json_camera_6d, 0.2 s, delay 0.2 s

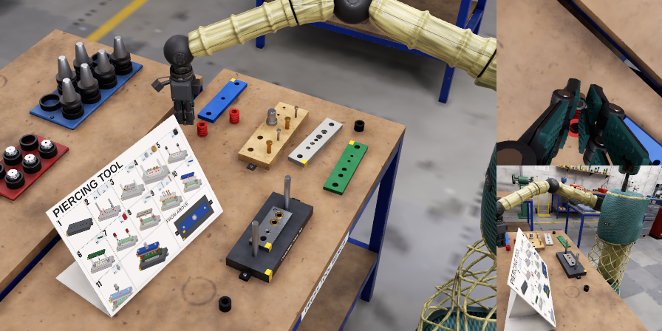R -186 -144 2075, 0 73 68, 8 -68 73, 11. Base. Camera 1387, 0 -73 -68
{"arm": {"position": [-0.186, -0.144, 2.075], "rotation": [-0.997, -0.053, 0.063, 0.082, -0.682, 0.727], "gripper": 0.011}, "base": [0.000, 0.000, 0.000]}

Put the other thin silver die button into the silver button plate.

{"arm": {"position": [-0.139, -0.116, 1.969], "rotation": [-0.987, 0.113, -0.110, -0.158, -0.678, 0.718], "gripper": 0.000}, "base": [0.000, 0.000, 0.000]}
